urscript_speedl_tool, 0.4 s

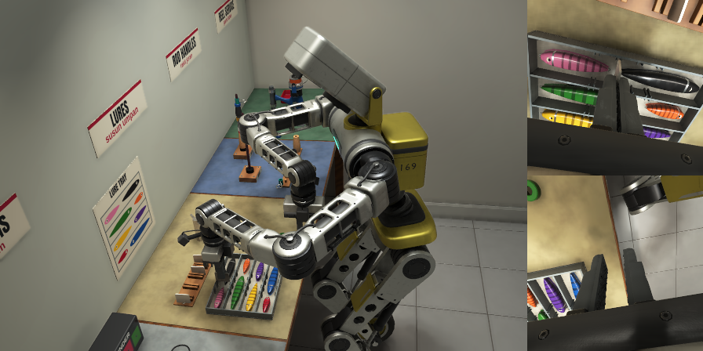R 33 943 1144, 1 100 1, 98 0 -20, 19. L -212 974 1037, 0 100 0, 20 0 98, 1. Base. Camera 1033, -5 54 84, 100 10 0

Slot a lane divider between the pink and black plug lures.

speedl(in_tool([0.000, 0.000, 0.000, 0.00, 0.00, 0.00]), a=5) # right
rq_move(211) # right
speedl(in_tool([0.000, 0.000, 0.023, 0.00, 0.00, 0.00]), a=5) # left
rq_move(255) # left
set_base([0.000, 0.000, 0.000])
